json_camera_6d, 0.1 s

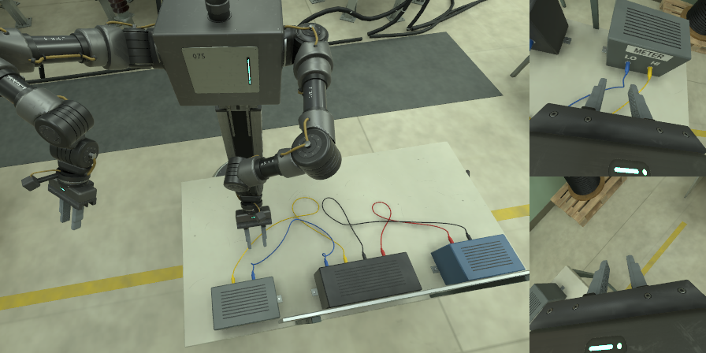R -514 118 712, -32 87 37, -87 -42 25, 32. L -26 222 893, 11 95 29, -99 14 -7, 40. Base. Camera 1828, -1 -49 -87
{"right": {"position": [-0.514, 0.118, 0.712], "rotation": [-0.371, 0.243, -0.896, -0.872, -0.424, 0.246], "gripper": 0.032}, "left": {"position": [-0.026, 0.222, 0.893], "rotation": [0.107, 0.281, -0.954, -0.988, 0.135, -0.072], "gripper": 0.040}, "base": [0.000, 0.000, 0.000]}

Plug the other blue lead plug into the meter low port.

{"right": {"position": [-0.515, 0.118, 0.713], "rotation": [-0.371, 0.243, -0.896, -0.872, -0.423, 0.246], "gripper": 0.032}, "left": {"position": [-0.016, 0.187, 0.890], "rotation": [0.108, 0.283, -0.953, -0.987, 0.146, -0.068], "gripper": 0.040}, "base": [0.000, 0.000, 0.000]}
